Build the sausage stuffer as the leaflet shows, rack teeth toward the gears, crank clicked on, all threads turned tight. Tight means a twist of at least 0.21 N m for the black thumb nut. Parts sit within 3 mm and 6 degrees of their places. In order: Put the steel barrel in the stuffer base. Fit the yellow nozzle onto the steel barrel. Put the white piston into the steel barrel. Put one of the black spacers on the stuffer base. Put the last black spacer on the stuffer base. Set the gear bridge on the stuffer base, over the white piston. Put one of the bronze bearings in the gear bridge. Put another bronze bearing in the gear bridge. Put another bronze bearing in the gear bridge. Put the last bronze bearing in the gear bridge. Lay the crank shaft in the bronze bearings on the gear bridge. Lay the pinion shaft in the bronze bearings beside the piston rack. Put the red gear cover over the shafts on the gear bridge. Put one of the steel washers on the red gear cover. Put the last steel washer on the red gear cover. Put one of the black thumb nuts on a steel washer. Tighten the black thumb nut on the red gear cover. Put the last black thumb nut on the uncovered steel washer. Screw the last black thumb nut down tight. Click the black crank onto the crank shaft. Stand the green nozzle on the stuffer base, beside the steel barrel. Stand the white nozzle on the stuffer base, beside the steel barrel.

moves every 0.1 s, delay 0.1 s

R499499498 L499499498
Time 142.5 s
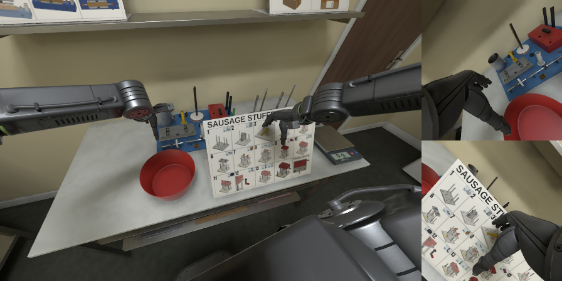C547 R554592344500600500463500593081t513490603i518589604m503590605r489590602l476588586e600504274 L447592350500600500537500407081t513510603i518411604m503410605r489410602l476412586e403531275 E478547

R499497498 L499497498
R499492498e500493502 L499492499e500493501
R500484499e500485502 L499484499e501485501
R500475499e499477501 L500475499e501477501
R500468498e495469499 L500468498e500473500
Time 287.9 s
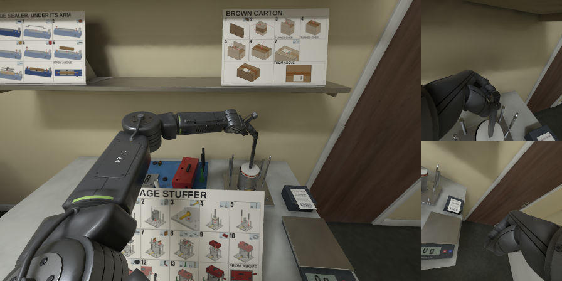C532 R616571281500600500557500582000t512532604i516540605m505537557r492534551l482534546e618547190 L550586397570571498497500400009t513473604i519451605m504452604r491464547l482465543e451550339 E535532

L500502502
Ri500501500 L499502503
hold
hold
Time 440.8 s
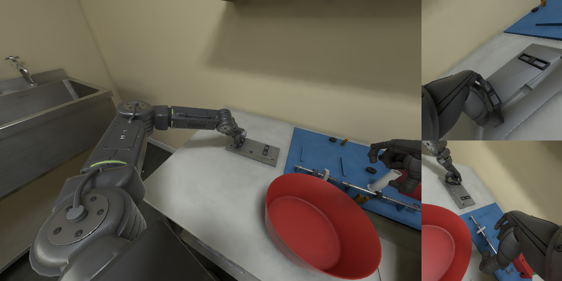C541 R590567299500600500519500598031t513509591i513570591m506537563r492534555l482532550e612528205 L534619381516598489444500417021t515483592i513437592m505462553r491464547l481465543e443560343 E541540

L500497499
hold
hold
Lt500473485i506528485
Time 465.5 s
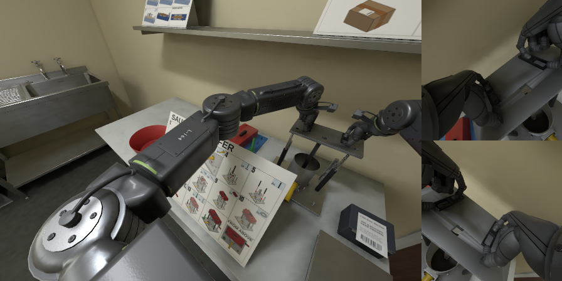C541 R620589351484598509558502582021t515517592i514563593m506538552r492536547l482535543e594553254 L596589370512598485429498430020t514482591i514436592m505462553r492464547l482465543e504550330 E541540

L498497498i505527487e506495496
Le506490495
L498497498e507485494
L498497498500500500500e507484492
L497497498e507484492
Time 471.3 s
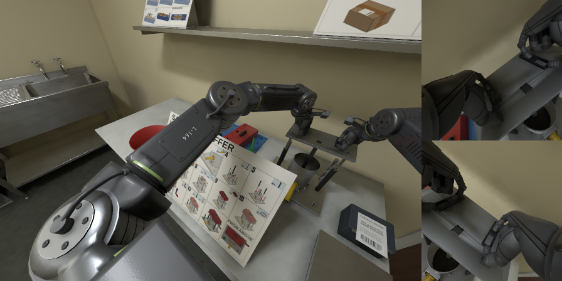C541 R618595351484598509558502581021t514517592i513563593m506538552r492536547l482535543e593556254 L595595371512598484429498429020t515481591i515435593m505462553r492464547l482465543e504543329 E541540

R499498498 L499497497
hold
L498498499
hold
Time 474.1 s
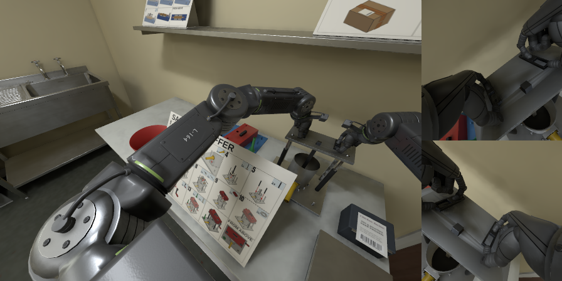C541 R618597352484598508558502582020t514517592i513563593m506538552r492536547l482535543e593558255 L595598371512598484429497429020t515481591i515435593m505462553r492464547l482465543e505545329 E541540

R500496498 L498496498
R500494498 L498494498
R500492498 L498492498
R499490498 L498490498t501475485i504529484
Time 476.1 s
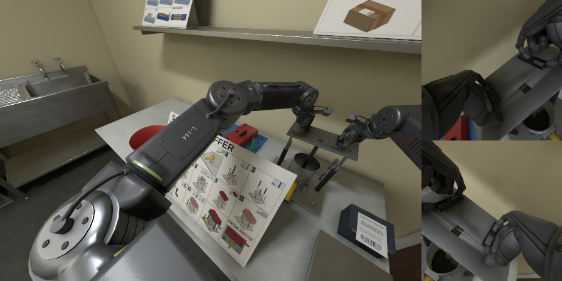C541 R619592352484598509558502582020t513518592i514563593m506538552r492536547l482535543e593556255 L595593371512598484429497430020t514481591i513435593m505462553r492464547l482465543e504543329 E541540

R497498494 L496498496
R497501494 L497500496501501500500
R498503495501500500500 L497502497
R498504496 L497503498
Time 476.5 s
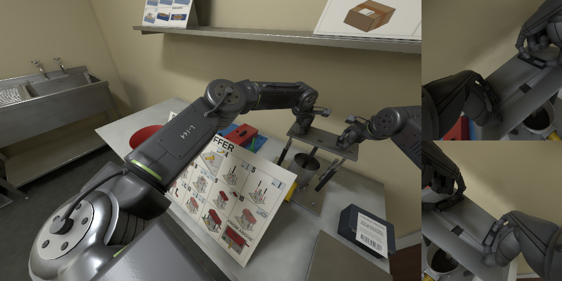C541 R618593351485598510558500581020t513518592i514564593m506538552r492536547l482535543e594556253 L595593370512598485428498431020t514481591i513435593m505462553r492464547l482465543e503542330 E541540

R499504497 L498504498
R499504497500500500500 L497505498
R499504497 L497505498
R498504497 L497505498
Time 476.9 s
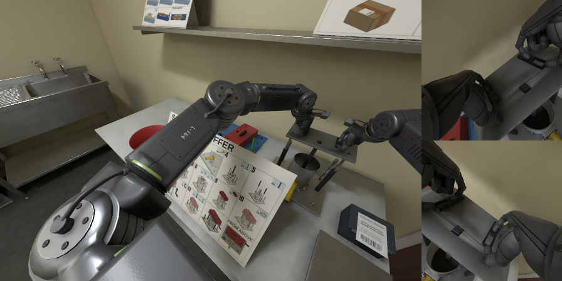C541 R618595351485598511558500581020t513518592i514564593m506538552r492536547l482535543e595557253 L595595370512598485428498431020t514481591i513435593m505462553r492464547l482465543e503543330 E541540

R498505497 L498505498
R498505497 L498505498
R499505497 L498504498
R499505497 L498504498
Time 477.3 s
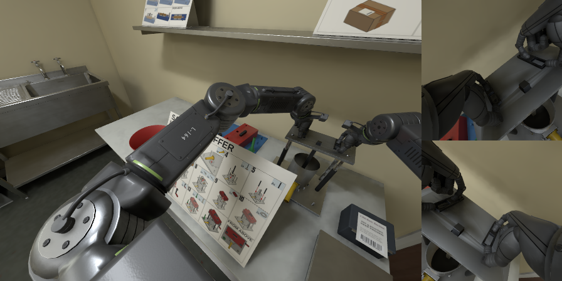C541 R618597351485598510558500581020t513518592i514564593m506538552r492536547l482535543e595558253 L595597370512598485428498431020t514481591i513435593m505462553r492464547l482465543e503544330 E541540

R499504497 L498504498
R499504497 L498504498
R499503497 L498503498
hold
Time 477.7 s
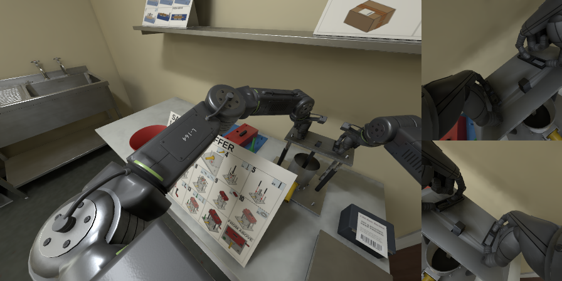C541 R618599351485598510558500581020t513518592i514564593m506538552r492536547l482535543e595559253 L595599370512598485428498431020t514481591i513435593m505462553r492464547l482465543e504546330 E541540

hold
hold
hold
R499503497 L498502498
R499507497 L499507498
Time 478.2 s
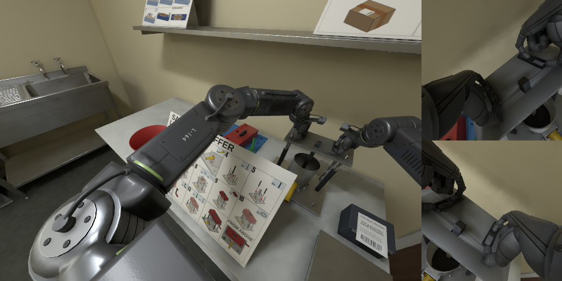C541 R618599351485598511558500581020t513518592i514564593m506538552r492536547l482535543e595560253 L595600370512598485428498431020t514481591i513435593m505462553r492464547l482465543e503546330 E541540

R500514497 L499513498
R500517497 L499517498
R500520497 L499519498t500475485
R500521497 L499520498
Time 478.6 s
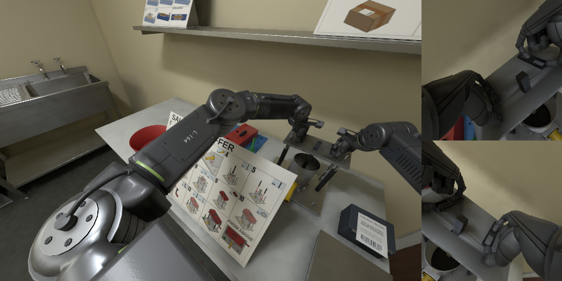C541 R618604351485598511558500581020t513518592i514564593m506538552r492536547l482535543e595562253 L595605370512598485428498431020t514481591i513435593m505462553r492464547l482465543e504548330 E541540

R500520497 L499518498
R499516497 L498515498
R499509497 L498509498
hold
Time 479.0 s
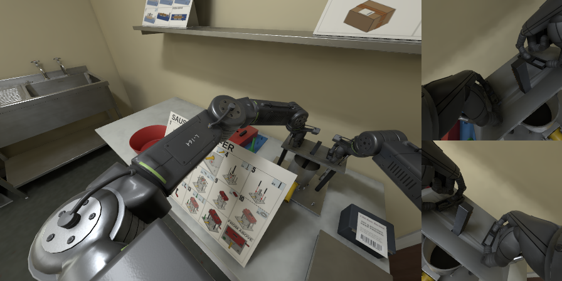C541 R618611351485598511558500581020t513518592i514564593m506538552r492536547l482535543e594565253 L595611370512598485428498431020t514481591i513435593m505462553r492464547l482465543e505552330 E541540

hold
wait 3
R500499497 L498498498
R500500497 L498500498
R500502497 L498502498
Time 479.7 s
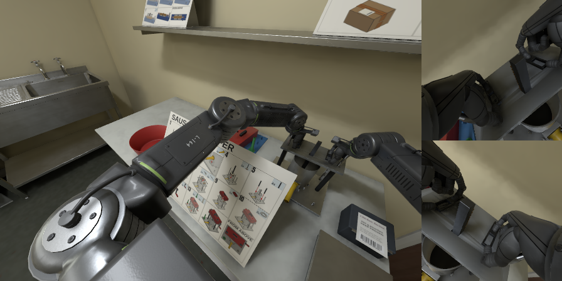C541 R618612351485598511558500581020t513518592i514564593m506538552r492536547l482535543e594566253 L595612370512598485428498431020t514481591i513435593m505462553r492464547l482465543e505553330 E541540

R500503497 L499503498
R500504497 L499503498
R500505497 L499504498
R500505497 L499504498
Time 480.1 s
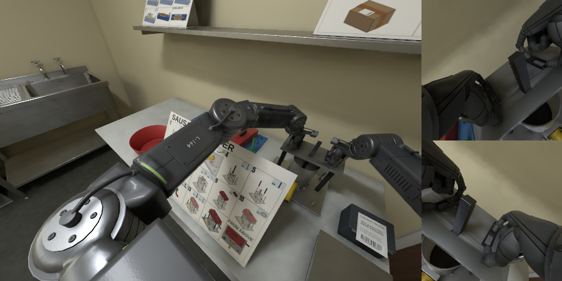C541 R618613351485598511558500581020t513518592i514564593m506538552r492536547l482535543e594567253 L595614370512598485428498431020t514481591i513435593m505462553r492464547l482465543e506554330 E541540

R500505497 L499504498
R500504497 L499504499
R500503498 L499503499
hold
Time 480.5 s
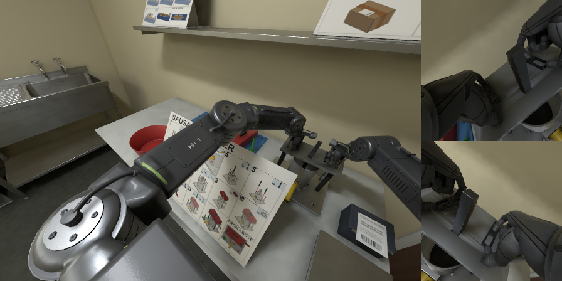C541 R618615351485598511558500581020t513518592i514564593m506538552r492536547l482535543e594568253 L595615370512598485428498431020t514481591i513435593m505462553r492464547l482465543e506556330 E541540

hold
R500501497
hold
hold
R500499498500500500500 L499499499
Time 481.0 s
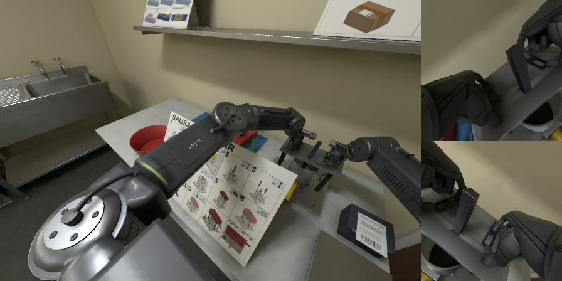C541 R619615352485598511558500581020t513518592i514564593m506538552r492536547l482535543e594568254 L596616371512598485428498431020t514481591i513435592m505462553r492464547l482465543e507556330 E541540

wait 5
R499498498 L499498498500501500500
hold
hold
hold
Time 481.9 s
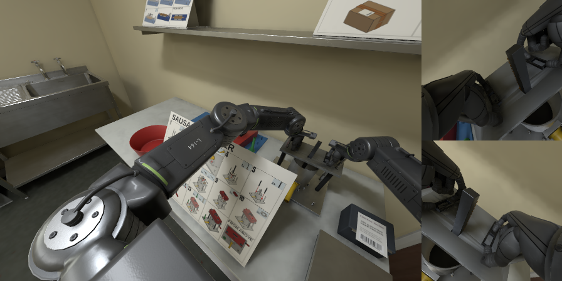C541 R618615351485598511559500581020t513518592i514563593m506538552r492536547l482535543e594568254 L595616371512598485428498431020t514481591i513436592m505462553r492464547l482465543e506556330 E541540

Rt502525484i506470482 L499498498500501500500
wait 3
R499499498t501525487i505472485 L499499498500500500500t500475487i505526486
Rt500512495i502486495 Lt499488496i502513496
Rt500499500i500500501 Lt500501500i500500501
Ri500501500 Li499499500
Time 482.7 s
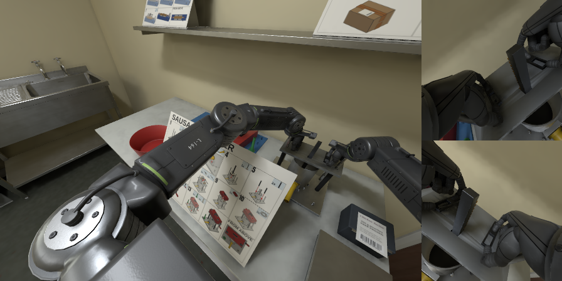C541 R618615351485598511558500581020t513518592i514563593m506538552r492536547l482535543e594568254 L595616371512598485428498431020t514482592i514436593m505462553r492464547l482465543e506556330 E541540

Rt500498500i500502500 Lt500501500i499498500
Rt500498500i500502500 Lt500501500i500497500
Rt499496499i499504499 Lt499503500i499496500
Rt498495499i499505498m500499504r500500503l501498502 Lt498506499i499495499m500501504r500500501l501502502
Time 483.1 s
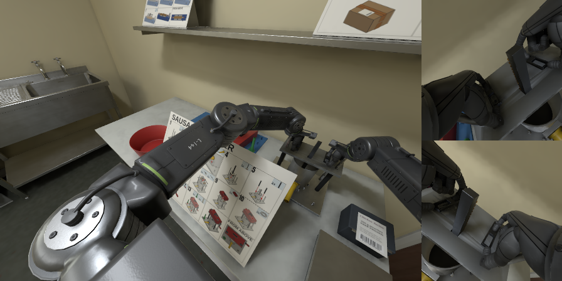C541 R618615351485598511558500581025t513515592i514566593m506538552r492536547l482535543e594568254 L595616371511598485427498431024t514485592i513433593m505462553r492464547l482465543e506556330 E541540

Ri499503498m500500505r500499503l501498503 Lt499504499m500500505r500502505l500501502
Rt500498499i500499499m500500505r500498506l500499504 Li500497499m500500505r500501504l500502505
Rm500500505l500499503 L498499498i500500499m500500505l500501503
Rm500500504r500500503 Li500502500m500501504r500500502
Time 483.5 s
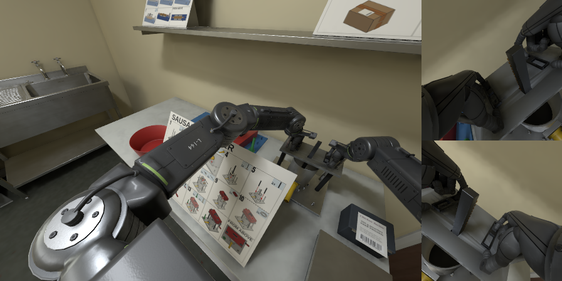C541 R618615351485598511558500581030t512511591i513569591m506537558r492534552l482533546e594568254 L595616371511598485427498431031t512489591i512429592m505463558r492465551l482467547e506556330 E541540

Rt501500500m500499504r500500502l500500501 Li500504500m500501503l501500501
Rr500500502l500500501 Lr500500502
Rl500500501 Li500502500m500500501l500500501
Rl501500501 Lr500500502l500500502
Rl501500501
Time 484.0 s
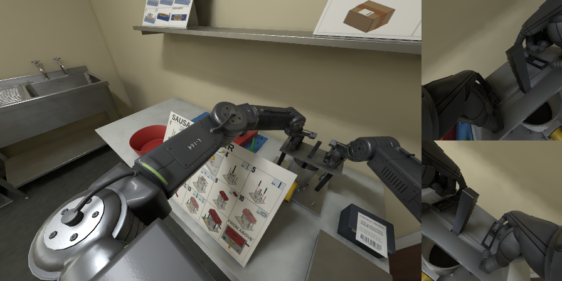C541 R618615351485598511558500581029t513510591i513568591m506536562r492534555l482533549e594568254 L595616370511598485427498431028t512489591i513432591m505464562r492465554l482467549e506556330 E541540

Rl500500501 L499499498501499499500
Rl500500501 L499500499r500501501
L499500499501499499500
hold
hold
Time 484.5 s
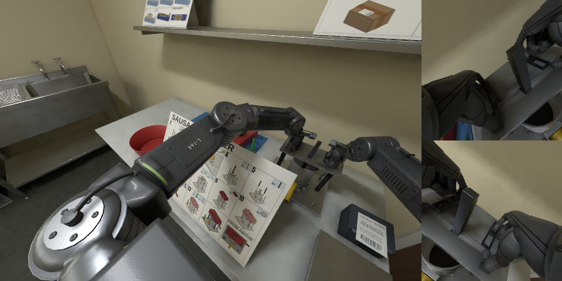C541 R618615351485598511558500581029t513510591i513568591m506536562r492534555l482533550e594568254 L595616371512598485428498431028t512489591i513433591m505464562r492466555l482467550e506556330 E541540

hold
R499490498 L499490498
R499481498 L499481498
R499468498 L499468498
R499459497 L498459498
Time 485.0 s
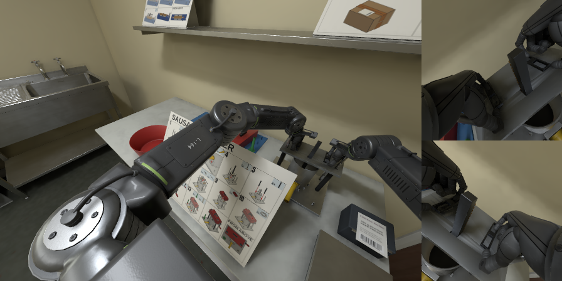C541 R618613351485598511558500581029t513510591i513568591m506536562r492534555l482533550e594567253 L596614371512598486428499431028t512489591i513433591m505464562r492466555l482467550e506555330 E541540

R499453498 L497453498
R499453497 L497452498
R499457498 L498457498
R499464498 L499464498
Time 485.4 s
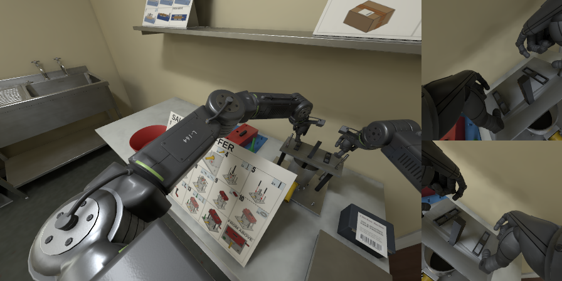C541 R618600351485598511558500581029t513510591i513568591m506536562r492534555l482533550e595561253 L595600371512598486428499430028t512489591i513433591m505464562r492466555l482467550e504548331 E541540

R499477498 L499476498
R499487498
hold
hold
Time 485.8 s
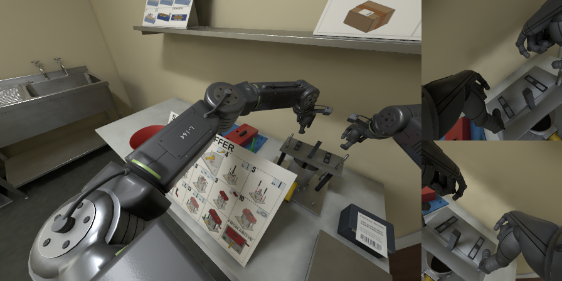C541 R619591351485598511558500581029t513510591i513568591m506536562r492534555l482533550e595557254 L596591371512598486428499430028t512489591i513433591m505464562r492466555l482467550e504544330 E541540

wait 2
Lt501501503i499497504
Lt502507509i499491510
Lt502514512i499484512
Lt500518509i501485508
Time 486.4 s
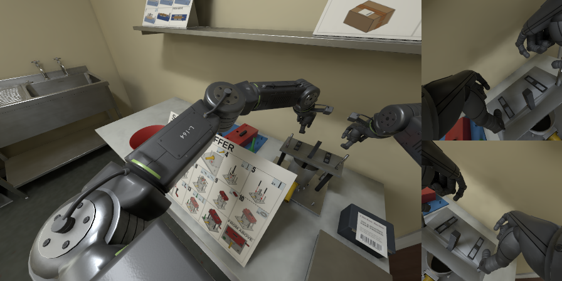C541 R619590351485598511558500581029t513510591i513568591m506536562r492534555l482533550e595556254 L596591371512598486428499431033t513491595i512428597m505464562r492466555l482467550e504544330 E541540

Li502489502
Li501496500
Lt499503499
hold
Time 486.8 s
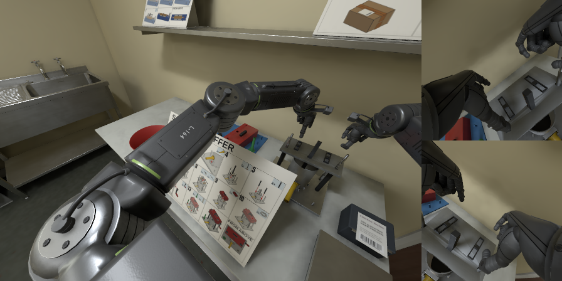C541 R619590351485598511558500581029t513510591i513568591m506536562r492534555l482533550e595556254 L596591371512598486428499431059t513509604i513411604m505464562r492466555l482467550e504544330 E541540

R499499496 L497498498t499494501i500502501e502498498
R499496486499501500500 L487491496501504500500t500488501i500507501
R500492471498501499500e523497474 L476481494502508500500t500484501i500511501
R500486454498501498500e535494456 L461470490502513500500t500487500i500512500
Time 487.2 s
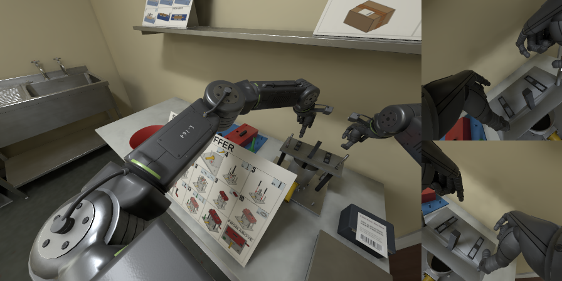C541 R619590350485598511559500581029t513510591i513568591m506536562r492534555l482533550e596556252 L595590370512598486427499431053t513504604i513414605m505464562r492466555l482467550e503542330 E541540

R500483440498501497500 L450462487502517500500t500488500i500508499
R499481432497502497500 L440462485503520500500t500493500i500508499
R500481429496502497500 L435468485503522501500t500493500i500511500
R500480429496502497500e524483439 L432485485503523501500t501487499i501512500m500500499r500500499
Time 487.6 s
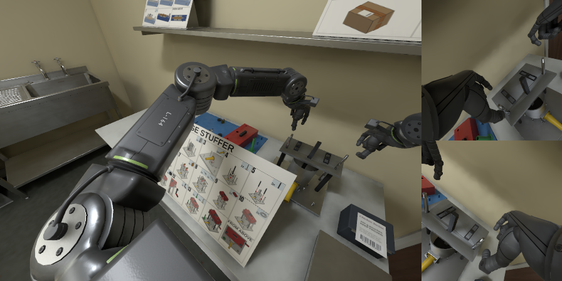C541 R619586334489599509560499580029t513510591i513568591m506536562r492534555l482533550e608555236 L581581368510599487417501444030t513489604i513428605m505464562r492466555l482467550e485534337 E541540

R501480429496502497500e518472439 L431503485503524501500t499500500i500501500m500500501r499500500
R501480429496502498500e513469437 L433520485503524501500t500501500i500501500m500500501e436519509
R501481428496502498500e507471438 L437531485503522501500i499500500r500500501e443522506
R501481428496502498500e502473438 L445534487502519501500e452522503
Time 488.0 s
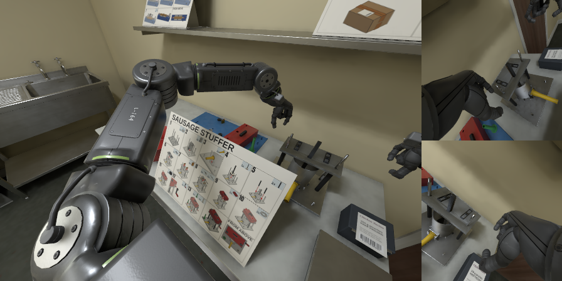C541 R620579312493600507562499578029t513510591i513568591m506536562r492534555l482533550e615548215 L560579363507599490406503467022t513484604i513435605m505464563r491467555l482467550e462535342 E541540

R501481428496502498500e497473438 L456531489501516501500
R501480429496502498500e493477439 L471520493
R501481430496502498500e490483440 L484511496500506501500
R501483438496501498500e489489448
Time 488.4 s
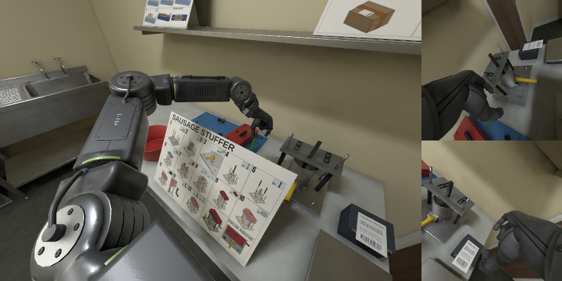C541 R621573289497600504564499577029t513510591i513568591m506536562r492534555l482533550e615539194 L545589360504599491401503485022t513485604i512437605m505464563r492467556l482467550e448541342 E541540

R501486448496501498500e489493458 L498501498500501500500
R500491466
hold
hold
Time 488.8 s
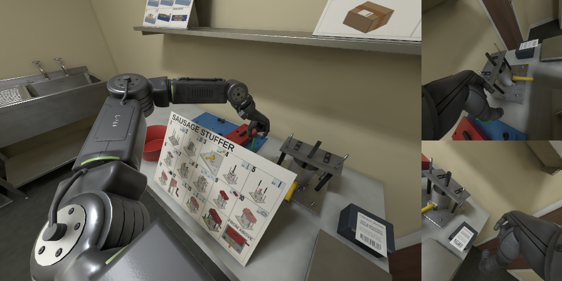C540 R621568272499600501565500576029t513510591i513568591m506536562r492534555l482533550e612537179 L543590360504600491401503487022t513485604i512437605m505464563r492467556l482467550e447542343 E541540

hold
R499499499
hold
L499499499
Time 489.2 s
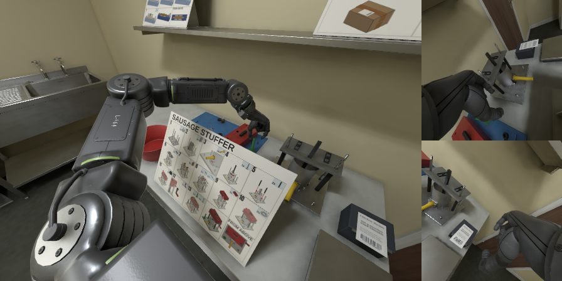C541 R621568270499600499565501576029t513510591i513568591m506536562r492534555l482533550e612536178 L543590360504599491401503487022t513485604i512437605m505464563r492467556l482467550e447542342 E541540

hold
R499499500 L500499501
hold
hold
L499500499
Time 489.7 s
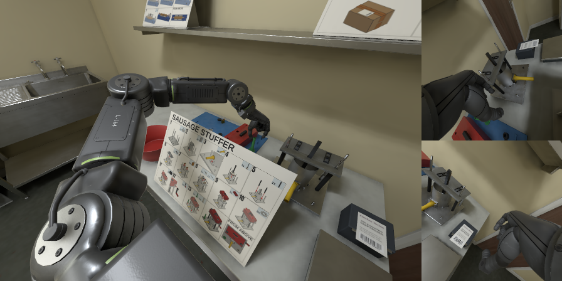C541 R621568271499600499565501576029t513510591i513568591m506536562r492534555l482533550e612536178 L543590360504599491401503487022t513485604i512437605m505464563r492467556l482467550e447542342 E541540

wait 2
B499504498
B497516493
R498499500 B494531487
B491543482
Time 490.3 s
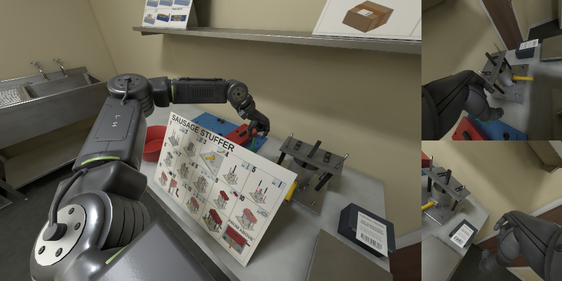C540 R621568271499600499565501576029t513510591i513568591m506536562r492534555l482533550e610536179 L543590360504600491401502487022t513485604i512437605m505464563r492467556l482467550e445542343 E540540

B490549480
B491548480
B492540484
B495526489
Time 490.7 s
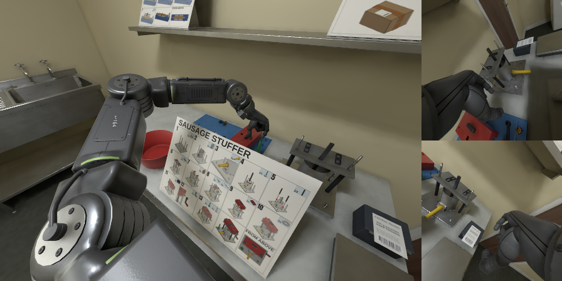C541 R621567271500600499565501576029t513510591i513568591m506536562r492534555l482533550e613536178 L543590360505599491401503487022t513485604i512437605m505464563r492467556l482467550e448542342 E541540

B498512495
B498512495
B497525489
B495539483
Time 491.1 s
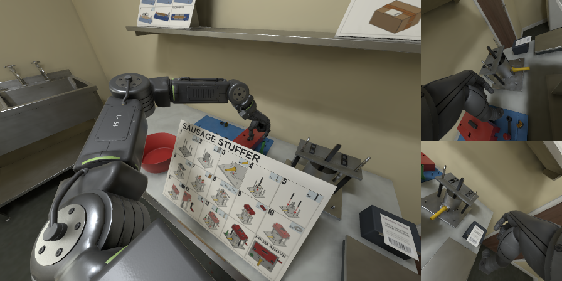C541 R622568270499600499565501576029t513510591i513568591m506536562r492534555l482533550e611537178 L544590360504600491401502487022t513485604i512437605m505464563r492467556l482467550e447542343 E541540

B494547480
B494549480
B495543482
B497530487
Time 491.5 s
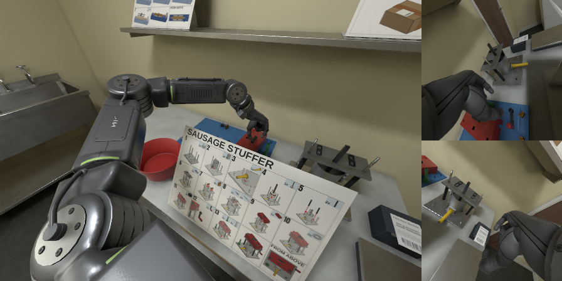C541 R621567271500600499565501576029t513510591i513568591m506536562r492534555l482533550e613536178 L543590360505599490401503487022t513485604i512437605m505464563r492467556l482467550e448542342 E541540

B499514493
L506498495 B498510495
B496520491
B494535484
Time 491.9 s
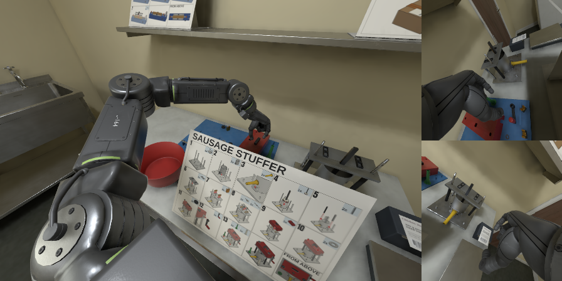C541 R622568270499600499565501576029t513510591i513568591m506536562r492534555l482533550e611537177 L544590360504600491401502487022t513485604i512437605m505464563r492467556l482467550e447542342 E541540

B493545480
B492549479
B493546480
B494535484
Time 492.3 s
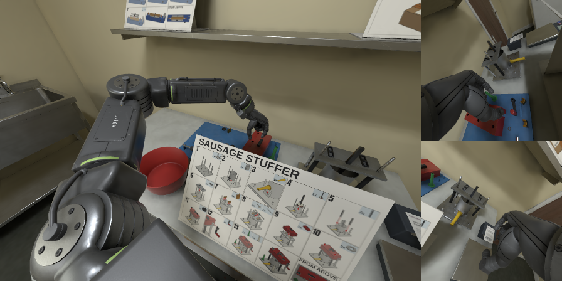C541 R621567271500600499565501576029t513510591i513568591m506536562r492534555l482533550e612536178 L543590361504599491401503487022t513485604i512437605m505464563r492467556l482467550e447542342 E541540

B497520491
hold
hold
hold
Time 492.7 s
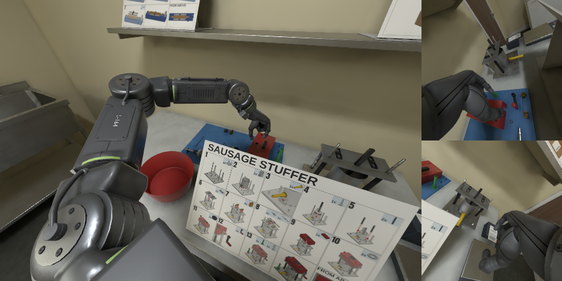C541 R622568270499600499565501576029t513510591i513568591m506536562r492534555l482533550e613537177 L544590360504599491401503487022t513485604i512437605m505464563r492467556l482467550e449542342 E541540

hold
hold
hold
hold
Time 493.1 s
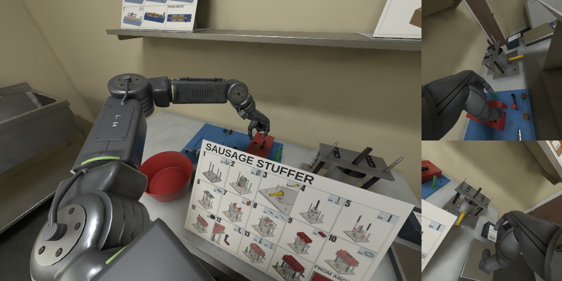C541 R621568271499600499565501576029t513510591i513568591m506536562r492534555l482533550e612536178 L543590360504599491401503487022t513485604i512437605m505464563r492467556l482467550e447542342 E541540

hold
L492508502501503500500
L483519506501507500500
L472531511502512500500
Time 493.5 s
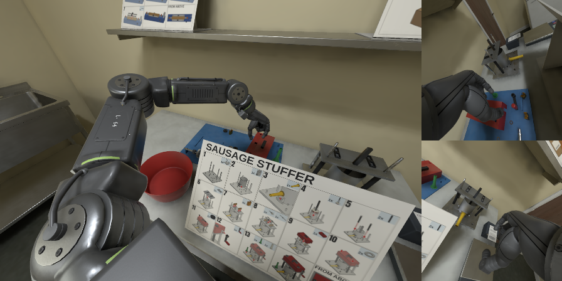C541 R621568271499600499565501576029t513510591i513568591m506536562r492534555l482533550e611536178 L543590360504600491401503487022t513485604i512437605m505464563r492467556l482467550e446542342 E541540

L465540514502515500500
L460545516503517500500
L458547516503518500500
L458548516503518501500e487521497
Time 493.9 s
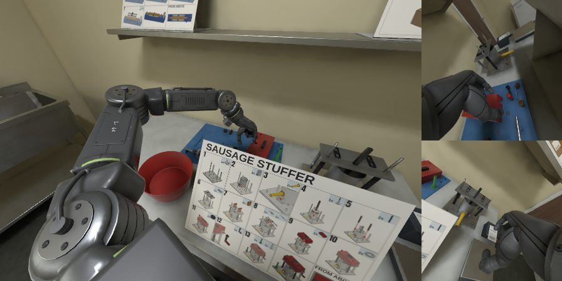C541 R621568271499600499565501576029t513510591i513568591m506536562r492534555l482533550e612536178 L534602365503600493400503502022t513485604i512437605m505464563r492467556l482467550e441550342 E541540

L458548515503519501500
L458548516503519501500
L458548516503519500500
L458548516503518500500
